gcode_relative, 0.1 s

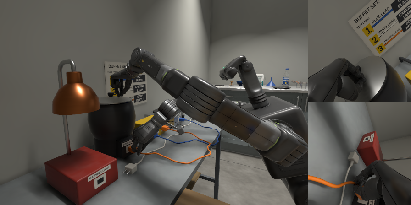R 634 199 46, 48 -18 -86, 36 93 0, 1, tips 18 37 125, 24 52 126, 6 54 126, -10 43 56, -22 42 51. L 740 146 285, 32 -12 -94, -88 34 -34, 0, tips 15 -46 118, 24 -50 125, 4 -45 124, -10 -41 60, -21 -40 54. Base. Camera 330 820 379, 34 -92 -17, -94 -34 -2

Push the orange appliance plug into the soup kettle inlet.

T1 G91 G1 X0.0 Y0.0 Z0.0 A0.0 B0.0 C0.0 S0.0
T2 G91 G1 X-0.3 Y0.0 Z0.3 A0.0 B0.0 C0.0 S1.5
